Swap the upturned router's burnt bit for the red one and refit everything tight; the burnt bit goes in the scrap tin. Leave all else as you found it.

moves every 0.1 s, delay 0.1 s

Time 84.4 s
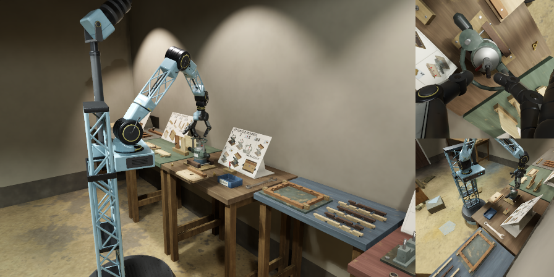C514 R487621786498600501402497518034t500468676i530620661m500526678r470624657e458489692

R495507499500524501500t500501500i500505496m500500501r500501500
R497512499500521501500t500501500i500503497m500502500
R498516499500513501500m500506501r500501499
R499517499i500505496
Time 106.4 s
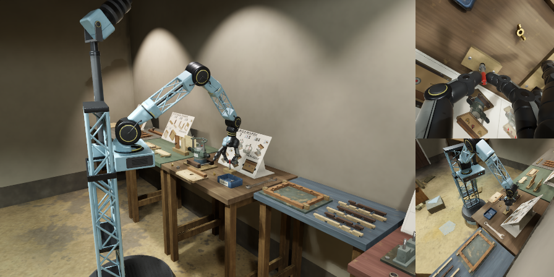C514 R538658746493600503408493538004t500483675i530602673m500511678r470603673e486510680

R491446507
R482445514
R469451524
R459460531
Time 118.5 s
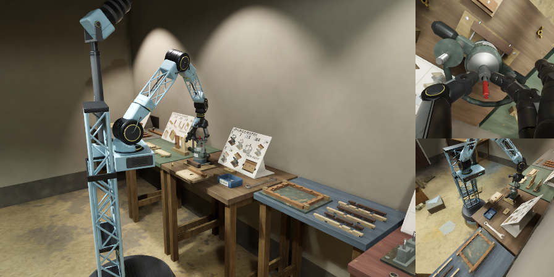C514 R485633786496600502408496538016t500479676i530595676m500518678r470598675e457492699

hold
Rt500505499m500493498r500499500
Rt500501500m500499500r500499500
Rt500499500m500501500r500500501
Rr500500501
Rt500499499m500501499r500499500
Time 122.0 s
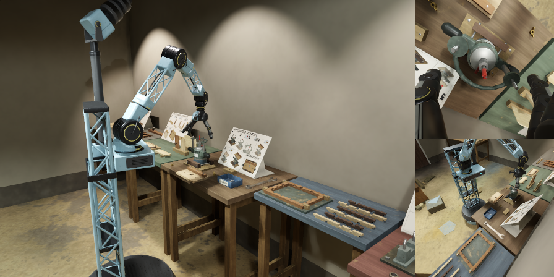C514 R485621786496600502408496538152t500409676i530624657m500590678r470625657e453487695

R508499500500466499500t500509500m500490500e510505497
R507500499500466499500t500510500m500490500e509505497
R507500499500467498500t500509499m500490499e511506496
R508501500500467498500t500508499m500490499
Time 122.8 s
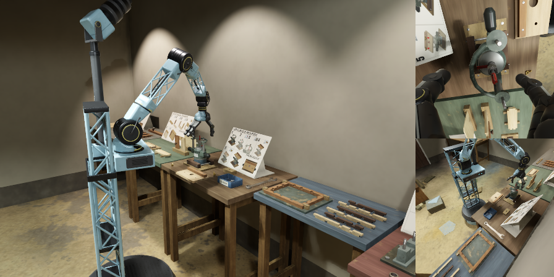C514 R490622786500600500411500455116t500426676i530624657m500566678r470625657e462492691

R500530500500499500500t500508500m500488500
R499522501t500508500m500489500
R500511499t500508500m500495500
R500503499t500509500m500496500
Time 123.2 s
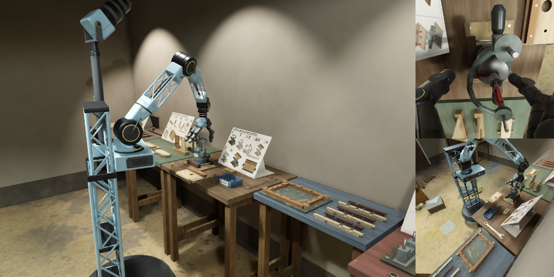C514 R491633786500600500414500449093t500435676i530624657m500552678r470625657e466497694

Rt500509500
Rt500510500
Rt500499500m500495500r500499501
Rt500499500m500499500r500500499
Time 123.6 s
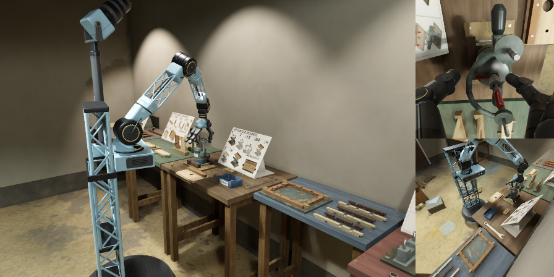C514 R491634786500600500414500449080t500445676i530624657m500549678r470625657e467497695

R506500499t500502500
R517499497t500504500m500502500r500501499
R519500499t500504500
R510500505t500501500m500497500r500500501
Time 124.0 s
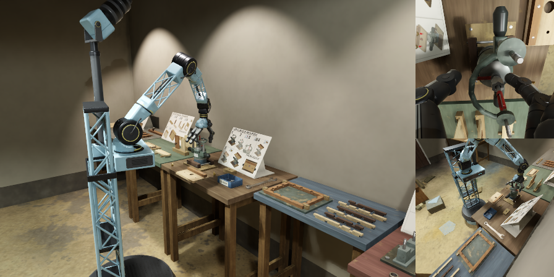C514 R493634785500600500414500449077t500446676i530624657m500547678r470624657e468498694

R496500511t500504499i500495504m500491499r500494505
R488500514t500500499i500501500m500501500r500499500
R489499518t500501500r500501499
R491499527m500503500
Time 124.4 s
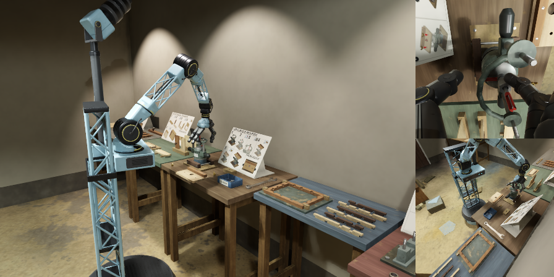C514 R495634787500600499414500449073t500449676i530622659m500546678r470621660e469500696

R494500527
R494500517m500489500
R491500497m500490500
R489499477
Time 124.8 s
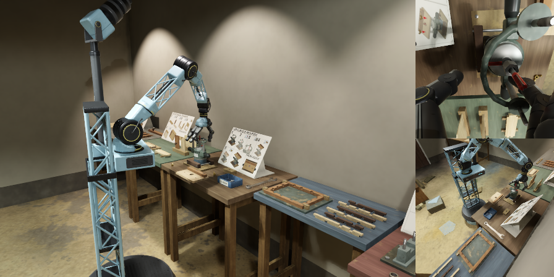C514 R491634796500600500414500449079t500449676i530624657m500551678r470625657e468502701

R500499468m500499500
R521499472m500501500
R526501486
R515501501
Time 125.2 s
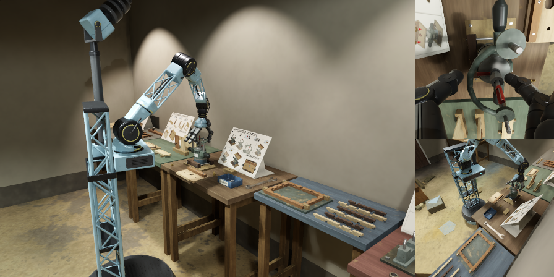C514 R492634786500600501414501449074t500449676i530624657m500547678r470625657e467498695

R497500510m500501500
R489499514
R489500518
R493500525
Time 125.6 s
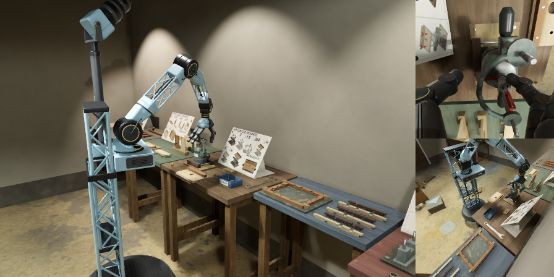C514 R495634788500600500414500449078t500449676i530624657m500551678r470625657e469500696

R495500524m500492500
R494500517m500488500
R491500498m500489500
R490499477
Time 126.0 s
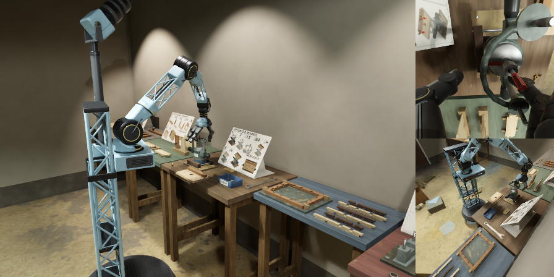C514 R491634796500600500414500449078t500449676i530624657m500550678r470625657e468502701

R501499467m500500499
R520499472m500503500
R526501487
R515501501
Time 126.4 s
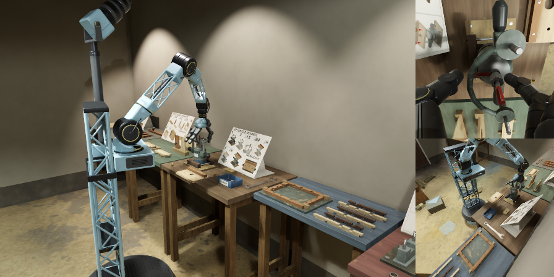C514 R492634786500600501414501449074t500449676i530624657m500546678r470625657e467498695

R498500510
R488499514
R489500518
R493500525
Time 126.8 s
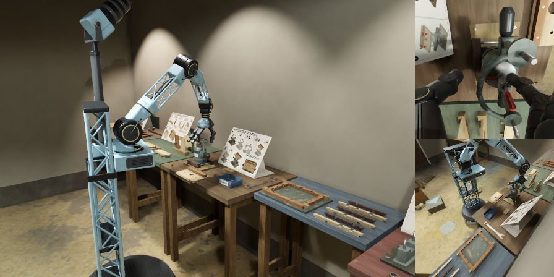C514 R495634787500600500414500449077t500449676i530624657m500550678r470625657e469500696

R496500524m500492500
R494500516m500488500
R491500498m500488499
R490499477
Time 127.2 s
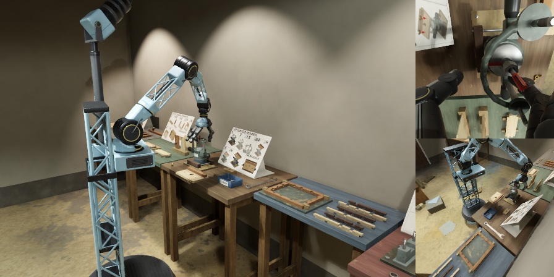C514 R492634796500600500414500449081t500449676i530624657m500553678r470625657e468502701

R501499467m500501500
R520499471
R526500487m500503501
R515501501m500502500
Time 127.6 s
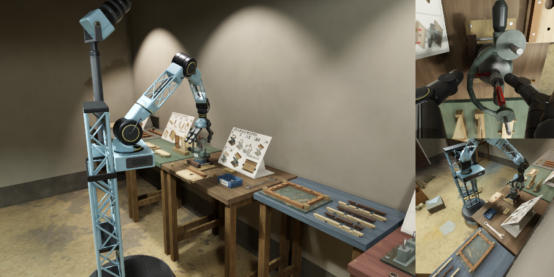C514 R492634786500600501414501449074t500449676i530624657m500547678r470625657e467498695

R498500511m500501500
R488500514
R489500518
R493500524
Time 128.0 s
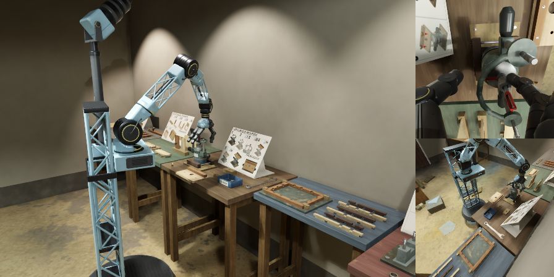C514 R495634788500600500414500449079t500449676i530624657m500552678r470625657e469500696

R496500524m500492500
R494500517m500488500
R491499499m500488499
R490499477
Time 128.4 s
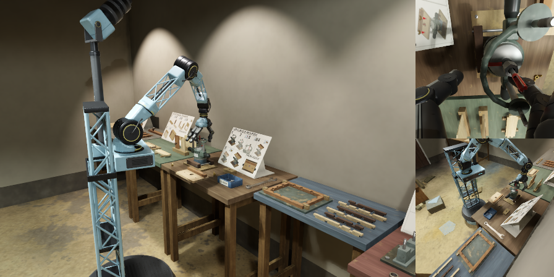C514 R491635796500600500414500449078t500449676i530624657m500551678r470625657e468503701

R501499467m500501500e495483481
R520500471
R526500487m500503501
R515501501m500502500
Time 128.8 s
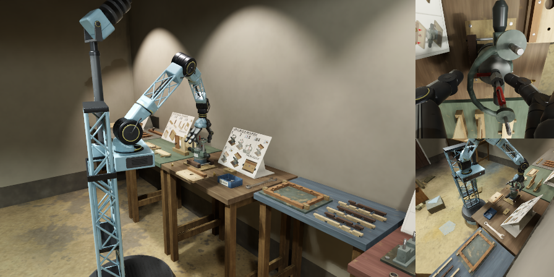C514 R492634786500600500414501449074t500449676i530624657m500547678r470625657e467498695

R498500510m500501500
R488500514
R489500518
R493499525
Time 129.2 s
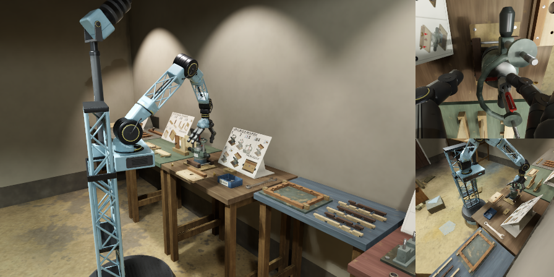C514 R495635788500600500414500449079t500449676i530624657m500551678r470625657e468500696

R495500524m500492500
R494500517m500488500
R491500498m500488499
R490499477
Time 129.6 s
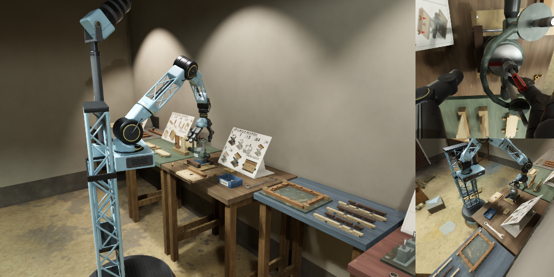C514 R491635796500600500414500449078t500449676i530624657m500551678r470625657e468502702

R501499467m500501500
R520499472
R526500487m500503501
R515501501m500502500
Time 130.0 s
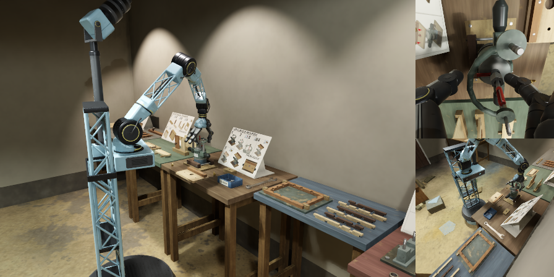C514 R492634786500600500414501449074t500449676i530624657m500547678r470625657e467498695

R498500510m500501500
R488500514
R489500518
R493500524
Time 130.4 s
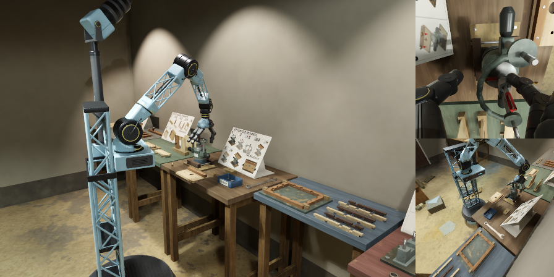C514 R495635788500600500414500449079t500449676i530624657m500551678r470625657e469500696

R496500523m500492500
R494500517m500488500
R491499499m500488500
R490499478m500492499
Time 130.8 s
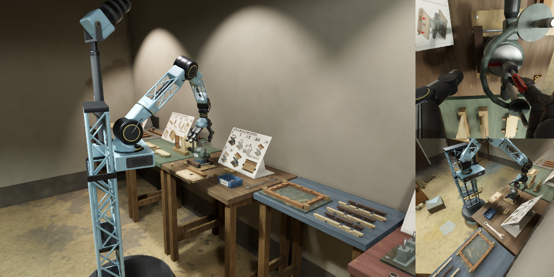C514 R492635795500600500414500449081t500449676i530624657m500554678r470625657e468502702

R493499470m500500499
R497499480m500503500
hold
hold
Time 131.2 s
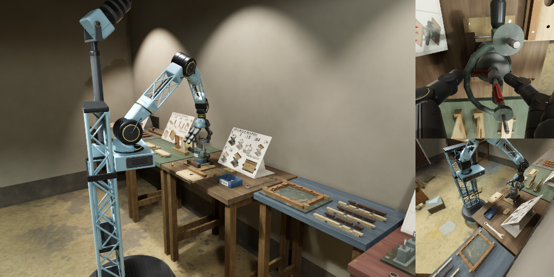C514 R489634788500600501414501449073t500449676i530624657m500546678r470625657e466497696

Rm500501500
R500500499
hold
R508500497
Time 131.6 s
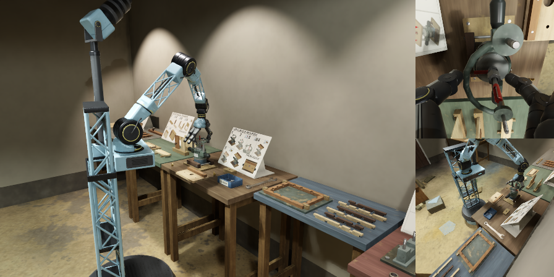C514 R489634788500600500414500449075t500449676i530624657m500548678r470625657e466497696

R523500491
R527500491
R515501500
R497500510
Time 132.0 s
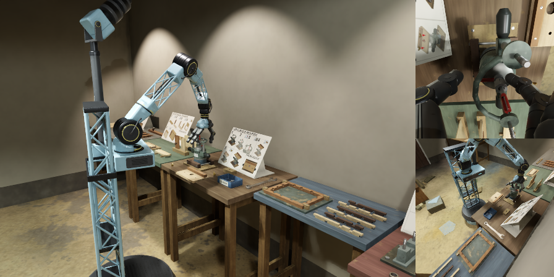C514 R496635785500600500414500449075t500449676i530624657m500548678r470625657e469499694

R488500515
R489499518
R494499524
R496500524m500492500
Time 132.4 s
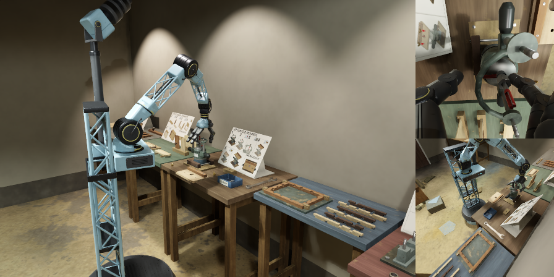C514 R493635789500600500414500449082t500449676i530624657m500555678r470625657e468500697

R494500516m500488500
R491500498m500488500
R490499477
R501499467m500501500
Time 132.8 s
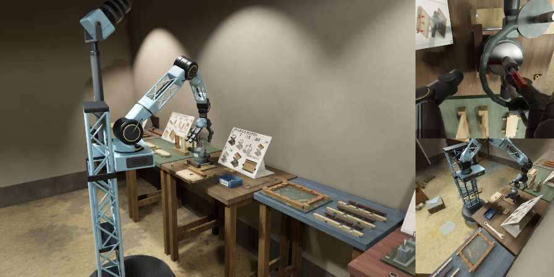C514 R490635796500600500414500449074t500449676i530624657m500547678r470625657e468502701

R520499472
R526500487m500503500
R515502501
R498501510
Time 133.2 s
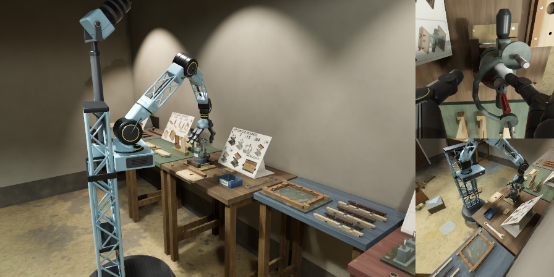C514 R496635785500600500414500449075t500449676i530624657m500547678r470625657e469499694

R488499514
R489499518
R493499525
R496500524m500492500
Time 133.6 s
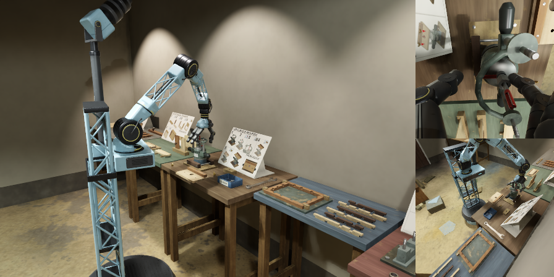C514 R493635789500600500414500449082t500449676i530624657m500555678r470625657e469500697

R494500516m500488500
R491500498m500488500
R490499477m500493499
R501499467m500500499
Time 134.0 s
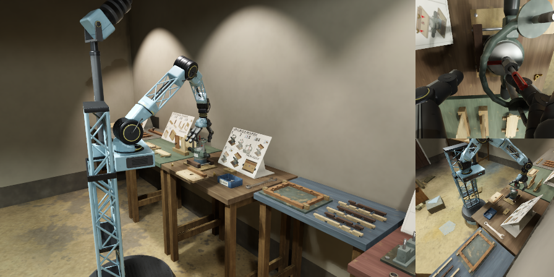C514 R490635796500600500414500449074t500449676i530624657m500547678r470625657e468502701

R520499472m500503500
R526500486
R515502500
R500501507m500501500
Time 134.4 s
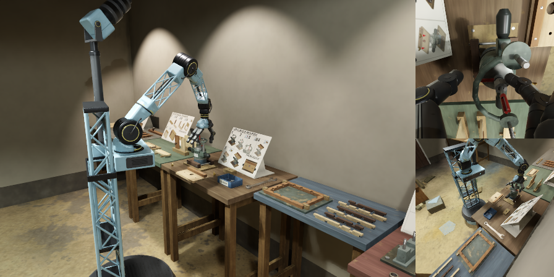C514 R496635785500600500414500449075t500449676i530624657m500547678r470625657e469499694

R493499508
R492499508
R490499511
R491500517
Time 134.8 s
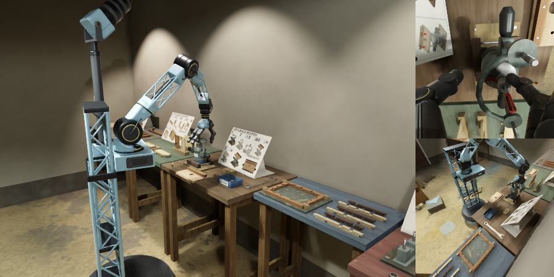C514 R495635787500600500414500449076t500449676i530624657m500549678r470625657e469500696

R496500523
R499500521m500493500
R495500515m500489500
R492499498m500489500
